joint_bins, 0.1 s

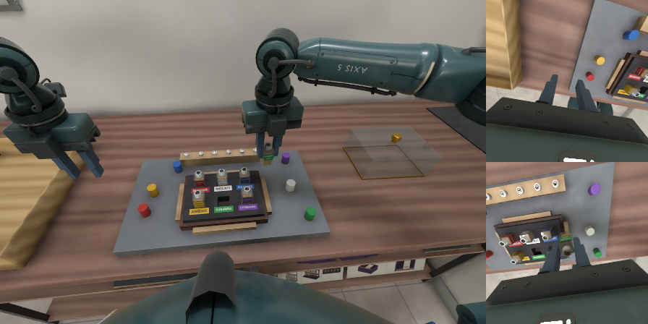R joints 97 31 -92 98 -85 90 -117, 462 -101 151, 1 0 -100, 7 -100 0, 25. L joints 95 61 -88 110 -86 95 -132, 429 278 161, 1 1 -100, -1 -100 -1, 36. Torso joints 348. Base. Camera 110 -8 478, 70 -7 -71, -10 -99 0

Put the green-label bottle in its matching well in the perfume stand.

128 118 129 130 128 128 144 0 128 128 128 128 128 128 128 83 128 128 128 128
